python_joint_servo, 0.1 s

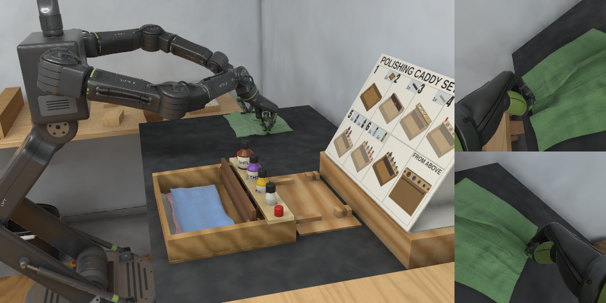R joints 72 13 -72 57 45 -63 46, 679 -70 22, -2 5 -100, 100 2 -2, 0, tips 16 47 123, 16 61 125, 6 45 63, -10 43 56, -22 42 51. L joints 91 24 -110 65 -112 46 -121, 675 149 23, 0 -5 -100, -100 -4 0, 0, tips 15 -44 121, 17 -53 123, 7 -45 62, -10 -43 56, -22 -42 51. Torso joints 370. Base. Camera 222 -1565 591, 19 90 -39, 97 -23 -5
right.servo_j([1.260, 0.232, -1.251, 0.993, 0.793, -1.094, 0.795])
right.gripper.move(0.000)
right.move_thumb(0.016, 0.047, 0.123)
right.move_index(0.016, 0.061, 0.125)
right.move_middle(0.006, 0.045, 0.063)
right.move_ring(-0.010, 0.043, 0.056)
right.move_little(-0.022, 0.042, 0.051)
left.servo_j([1.583, 0.422, -1.920, 1.135, -1.947, 0.801, -2.112])
left.gripper.move(0.000)
left.move_thumb(0.015, -0.044, 0.121)
left.move_index(0.017, -0.053, 0.123)
left.move_middle(0.007, -0.045, 0.062)
left.move_ring(-0.010, -0.043, 0.056)
left.move_little(-0.022, -0.042, 0.051)
torso.move(0.370)
base.move(0.000, 0.000, 0.000)

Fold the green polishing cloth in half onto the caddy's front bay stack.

right.servo_j([1.268, 0.233, -1.247, 0.998, 0.797, -1.106, 0.793])
right.move_thumb(0.018, 0.063, 0.116)
right.move_index(0.019, 0.041, 0.117)
right.move_ring(-0.011, 0.042, 0.056)
right.move_little(-0.021, 0.041, 0.051)
left.servo_j([1.594, 0.426, -1.916, 1.145, -1.940, 0.812, -2.114])
left.move_thumb(0.015, -0.041, 0.124)
left.move_index(0.016, -0.055, 0.125)
left.move_middle(0.007, -0.044, 0.074)
left.move_ring(-0.010, -0.040, 0.066)
left.move_little(-0.021, -0.039, 0.060)
